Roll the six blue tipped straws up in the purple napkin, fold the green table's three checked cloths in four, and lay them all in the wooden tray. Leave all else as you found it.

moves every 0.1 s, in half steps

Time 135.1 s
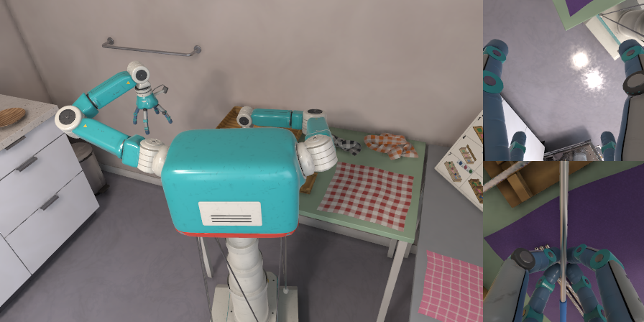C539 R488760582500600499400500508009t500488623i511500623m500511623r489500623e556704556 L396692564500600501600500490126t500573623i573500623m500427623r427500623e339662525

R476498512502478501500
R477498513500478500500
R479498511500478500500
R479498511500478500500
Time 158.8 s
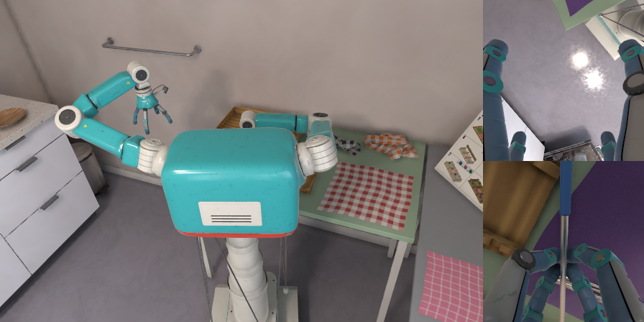C539 R491760573500600500422500562009t500489623i512500623m500511623r489500623e561708555 L396692564500600501600500490126t500573623i573500623m500427623r427500623e339662525

R490498513500478500500
R487500513500476500500
R487500513500476500500
R489498511500478500500
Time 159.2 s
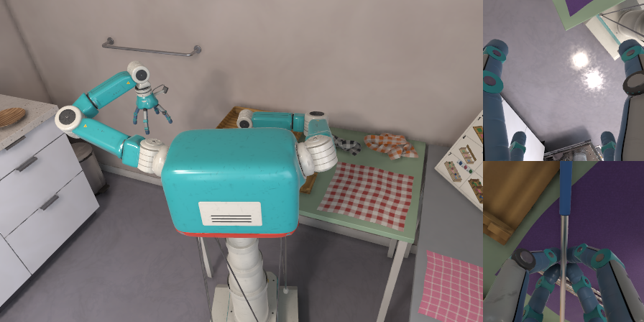C539 R488760576500600500411500546009t500489623i512500623m500511623r489500623e558707556 L396692564500600501600500490126t500573623i573500623m500427623r427500623e339662525

R489498511500478500500
R487498513500476500500
R487498513500476500500
R489498511500478500500
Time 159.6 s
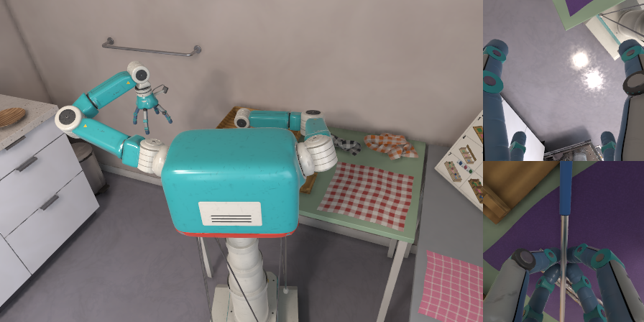C539 R485760579501600500404501529009t500489623i512500623m500511623r489500623e554705557 L396692564500600501600500490126t500573623i573500623m500427623r427500623e339662525

R489498511500478500500
R487498513500476500500e485488503
R487498513500476500500
R489498511500478500500
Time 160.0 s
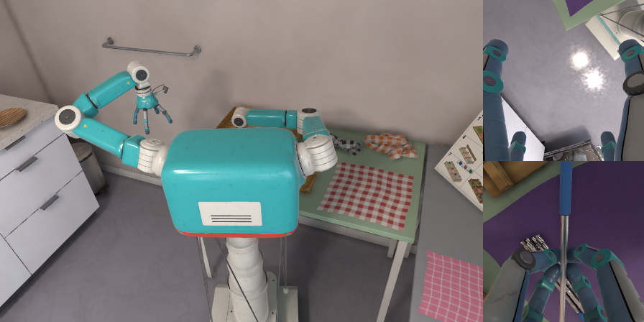C539 R483760582501600500401501512009t500489623i512500623m500511623r489500623e551703557 L396692564500600501600500490126t500573623i573500623m500427623r427500623e339662525

R489498511500478500500
R489498514502478501500
R487498513502476501500
R487498513500476500500
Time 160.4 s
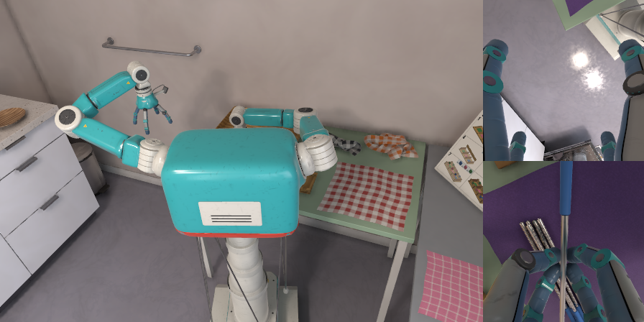C539 R480761585500600500400500494009t500489623i512500623m500511623r489500623e547702558 L396692564500600501600500490126t500573623i573500623m500427623r427500623e339662525

R489498511500478500500
R489498511500478500500
R489498511500476500500
R487498513500476500500
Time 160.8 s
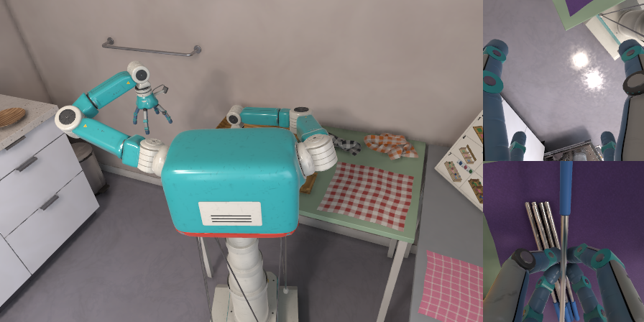C539 R478761588501600500403500477009t500489623i512500623m500511623r489500623e543702558 L396692564500600501600500490126t500573623i573500623m500427623r427500623e339662525

R487498513500478500500
R485500513500480500500
R479506514500482500500
R471514515
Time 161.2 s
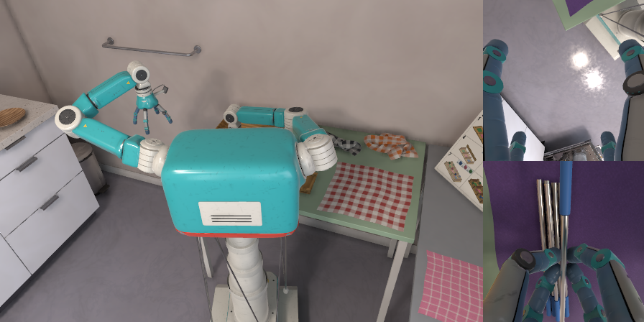C539 R474762592501600499408500461009t500489623i512500623m500511623r489500623e537701557 L396692564500600501600500490126t500573623i573500623m500427623r427500623e339662525

R469520514
R477522510502498501500
R489518504
R496510499
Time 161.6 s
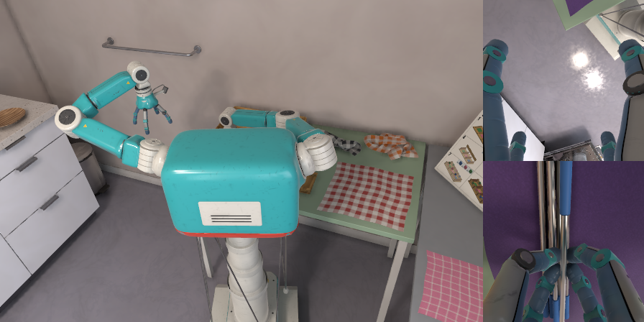C539 R469767594500600500409500460009t500489623i512500623m500511623r489500623e530703556 L396692564500600501600500490126t500573623i573500623m500427623r427500623e339662525

hold
hold
hold
Rt500493500i507500500m500508500r493500500
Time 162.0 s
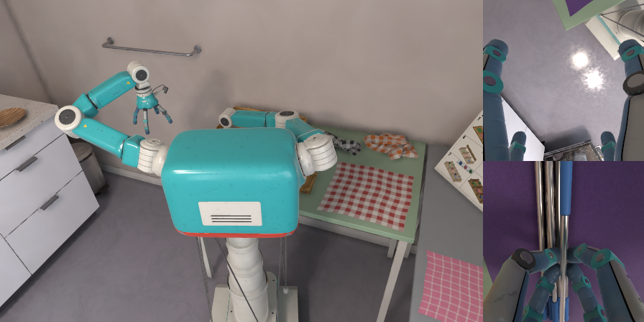C539 R469767594500600500408500460009t500489623i512500623m500511623r489500623e529703555 L396692564500600501600500490126t500573623i573500623m500427623r427500623e339662525

hold
hold
hold
hold
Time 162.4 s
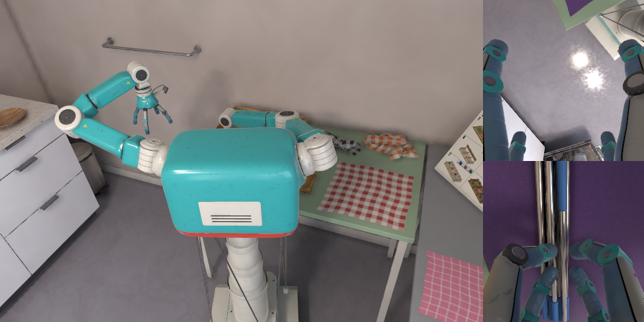C539 R469767594500600500408500460023t500482623i518500623m500518623r482500623e529703555 L396692564500600501600500490126t500573623i573500623m500427623r427500623e339662525

hold
hold
hold
R503486500
R506472499
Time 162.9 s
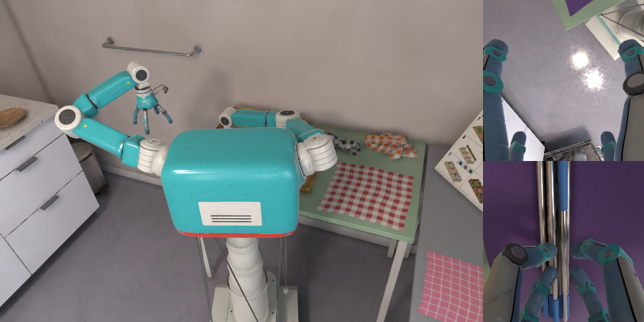C539 R469766594500600500408500460023t500482623i519500623m500519623r482500623e530703556 L396692564500600501600500490126t500573623i573500623m500427623r427500623e339662525

R510460497
R514456495500496500500
R521462496500488500500
R526472495498482499500
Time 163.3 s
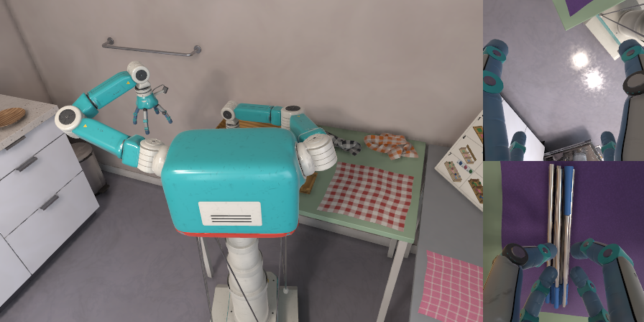C539 R472758594500600500410500456023t500482623i519500623m500519623r482500623e535699557 L396692564500600501600500490126t500573623i573500623m500427623r427500623e339662525

R529484495498478499500
R531492496500474500500e536492505
R534494496500474500500e536492505
R532492497500474500500
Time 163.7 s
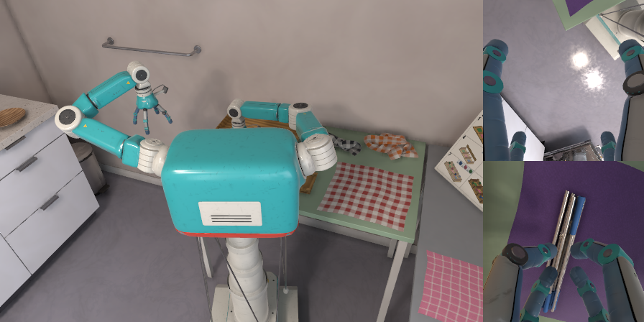C539 R480756593500600500421500438023t500482623i519500623m500519623r482500623e543697559 L396692564500600501600500490126t500573623i573500623m500427623r427500623e339662525

R531494496500474500500
R531494496500474500500
R534494496500474500500
R534494496500474500500
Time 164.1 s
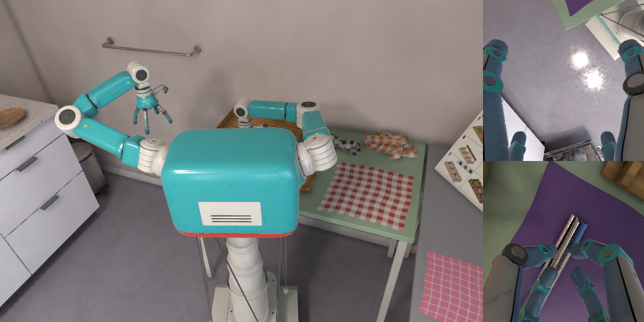C539 R487755592500600501435501424023t500482623i519500623m500519623r482500623e551697559 L396692564500600501600500490126t500573623i573500623m500427623r427500623e339662525

R531494496498474499500
R531494496498474499500
R534492496500474500500
R532492494500474500500
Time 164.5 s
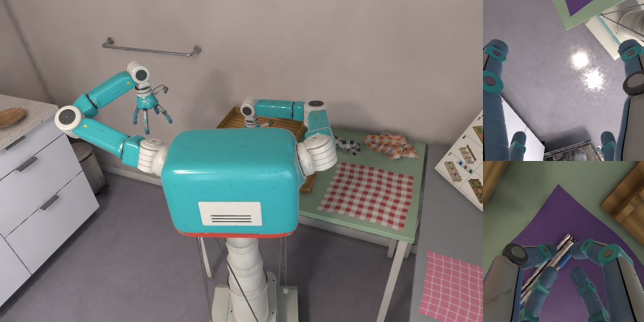C539 R494754592500600500452501412023t500482623i519500623m500519623r482500623e558696558 L396692564500600501600500490126t500573623i573500623m500427623r427500623e339662525

R528494496500476500500
R525494497500478500500
R520494498500484500500
R514496498500488500500
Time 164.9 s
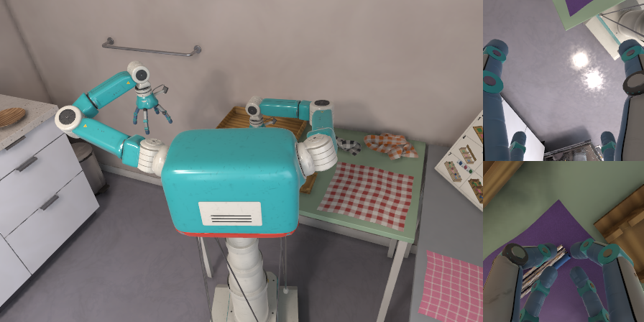C539 R499754591500600501464501407023t500482623i519500623m500519623r482500623e563696557 L396692564500600501600500490126t500573623i573500623m500427623r427500623e339662525

R508496499
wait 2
Rt500499500r499500500
Rt500492502i511500503m500508502r488500503
Rt500474505i537500504m500525505r471500505
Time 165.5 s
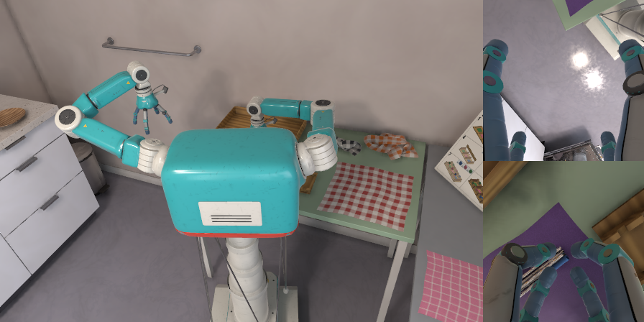C539 R500753591500600501467501406027t500480624i521500624m500520624r479500624e564695557 L396692564500600501600500490126t500573623i573500623m500427623r427500623e339662525

Rt500458503i558500496m500542503r439500495
Rt500458498i557500488m500545498r437500485
Rt500471495i543500482m500532495r453500481
Rm500516495r479500487
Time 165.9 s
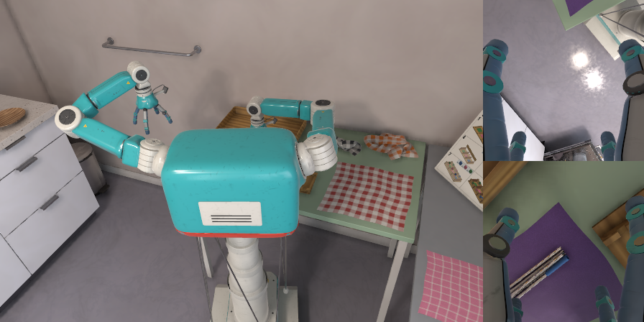C539 R500753591500600501467501406121t500432625i583500618m500567626r414500616e564695557 L396692564500600501600500490126t500573623i573500623m500427623r427500623e339662525

Ri512500491r491500493
Ri506500495r495500496
hold
Rt500500499 L502498497498500499500
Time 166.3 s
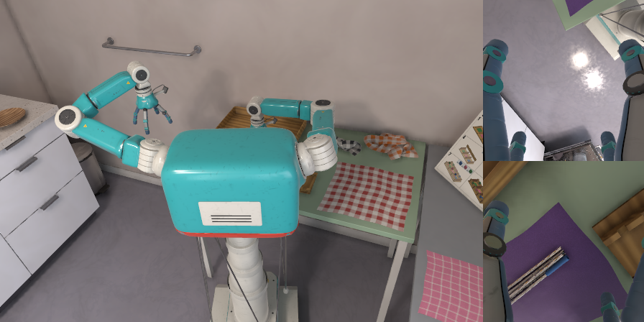C539 R500753591500600501467501406126t500427624i595500609m500572623r404500609e564695557 L396692564500600501600500490126t500573623i573500623m500427623r427500623e339662525

Ri501500499 L508502496496502495500
L518504496493504489500
L526506495489506484500
L536510493486508479500
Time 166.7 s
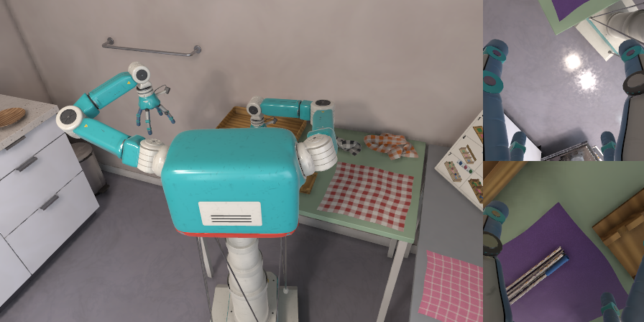C539 R500753591500600501467501406126t500428623i596500608m500573623r404500609e564695557 L400694564507600495599492488126t500573623i573500623m500427623r427500623e339664527

L546510490481508473500e503508512
L554508489479506466500e503510512
L560504488477506462500e503514515
L566500490473506456500e505516519
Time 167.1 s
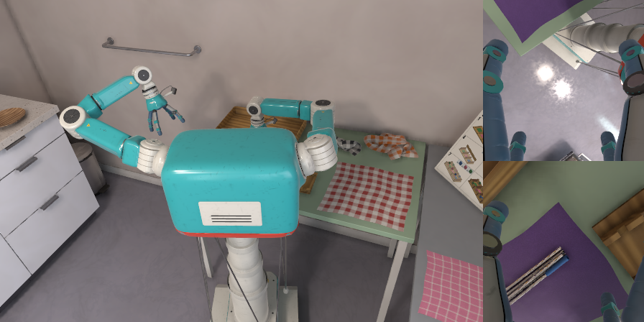C539 R500754591500600501467501406126t500428623i596500608m500573623r404500609e564695557 L410696561527594481594470485126t500573623i573500623m500427623r427500623e340666530

L573494494470502451500e506520522
L577486499468496447500e507522523
L578476507466492443500e507524523
R500498497 L577468519463486441500e507528523
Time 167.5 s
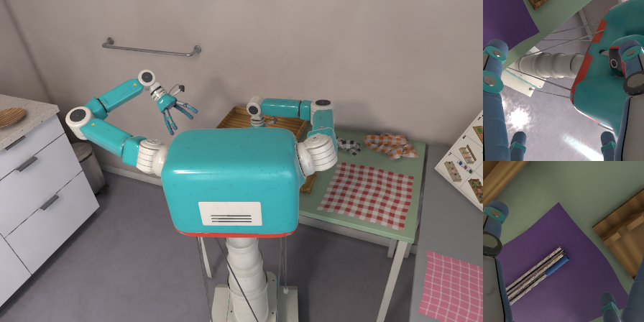C539 R500753591500600501467501406126t500428623i596500608m500573623r404500609e564695557 L429693560563566458573431500126t500573623i573500623m500427623r427500623e342671536

L573464534460478441500e509532525
L567464554458470443500e512534527
L559466574458460447500e513536525
Re500504500 L551474595455452450500e513536523
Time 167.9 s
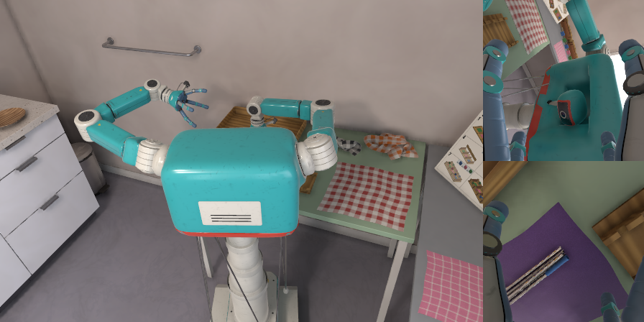C539 R500754591500600501467501406126t500428623i596500608m500573623r404500609e564695557 L445684572590519462534414538126t500573623i573500623m500427623r427500623e345678542

L541488617453444456500e514538524
L528506633451438465500e516538522
L519528639451436475500e520532526
L510548634453436486500e518528522
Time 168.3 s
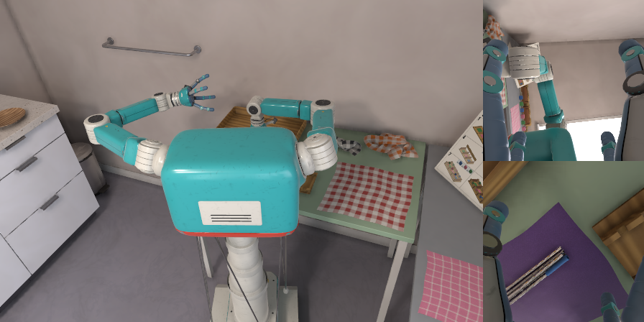C539 R500753591500600501467501406126t500428623i596500608m500573623r404500609e564695557 L452684597599488499492428569126t500573623i573500623m500427623r427500623e349685547

L504564622454438497500e518528519
L499574606454444507500e520520520
L496586583454450517500e521514522
L494592566456456524500
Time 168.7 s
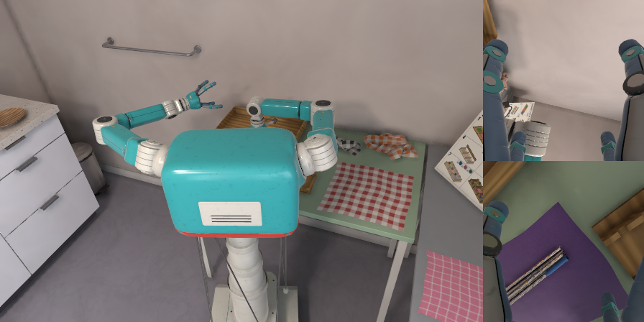C539 R500754591501600501467501406126t500428623i596500608m500573623r404500609e564696557 L453703626587501548457457579126t500573623i573500623m500427623r427500623e354690552

L494594546457464530500
L492594527457472535500e524504521
L491590511461478541500e526502522
L489588494463486545500e527498524
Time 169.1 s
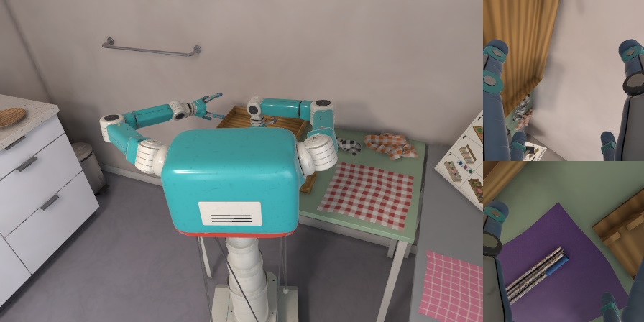C539 R500754591500600501467501406126t500428623i596500608m500573623r404500609e564696557 L451725634569540560449469580126t500573623i573500623m500427623r427500623e359691556

L485576486463494547500e527498521
L484560478468502548500e528492522
L484546472472510549500e528486522
L480534470475514549500e528482522
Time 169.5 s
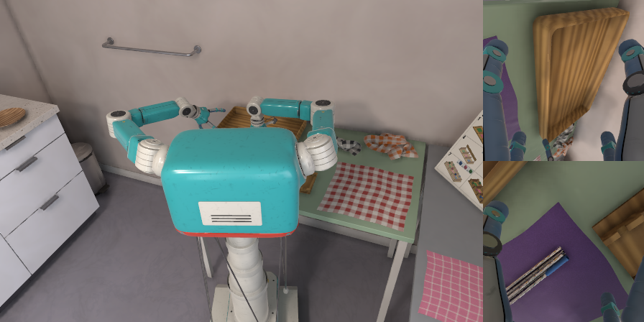C539 R500754591500600501467501406126t500428623i596500608m500573623r404500609e564696557 L448740630551571549457471586126t500573623i573500623m500427623r427500623e365689561

Re499494502 L480520470477520546500e530480520
L480506470480524542500e528480519
R500496500500500500500 L480498470481526538500
L482492471480528535500
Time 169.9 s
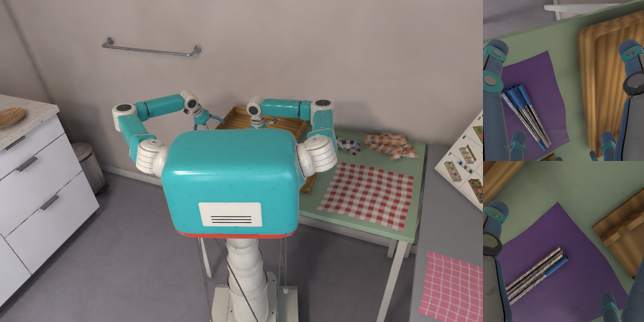C539 R500754591500600500467500406126t500428623i596500608m500573623r404500609e564696557 L442745623527593527485477596126t500573623i573500623m500427623r427500623e371685565

L482482474481528531500
L482480474482526527500
R500498497 L486480476483524522500
R500498497 L489480479485522519500
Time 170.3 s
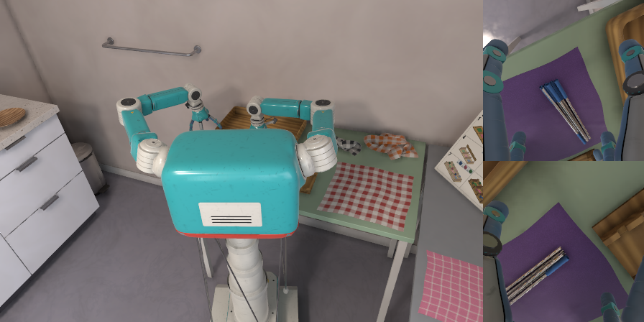C539 R500754591500600500467500406126t500428623i596500608m500573623r404500609e564695557 L438741617510599510508489599126t500573623i573500623m500427623r427500623e376680567

L492482481488518516500
L492482484489516511500
L494486488491512508500
L496488492496508505500
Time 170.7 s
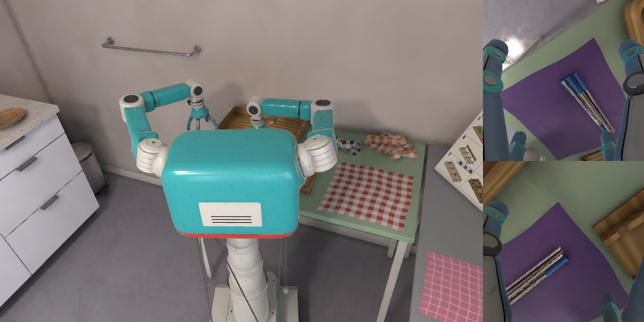C539 R500754591500600500467500406126t500428623i596500608m500573623r404500609e564695557 L436738614501600501521499598126t500573623i573500623m500427623r427500623e379678568

L498492493498504503500
hold
hold
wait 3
L500494497
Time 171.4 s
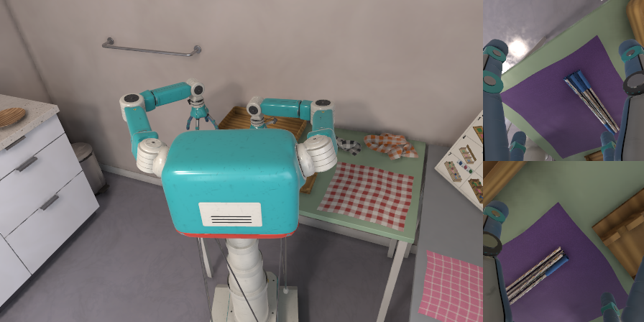C539 R500754591500600500467500406126t500428623i596500608m500573623r404500609e564695557 L436738613500600500523500597126t500573623i573500623m500427623r427500623e379678568

hold
hold
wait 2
Li505500498r495500498
Li512500494r488500494
